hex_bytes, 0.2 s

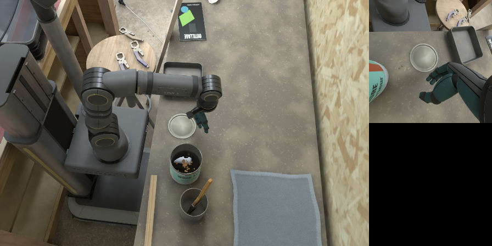R 94 942 466, 24 83 -50, -34 56 75, 30, tips 13 18 104, 18 60 106, 4 60 105. Camera 1015, 3 89 46, 100 -3 0

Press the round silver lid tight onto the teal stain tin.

7F98188127FB7E97E6A20800800800800800800800800800
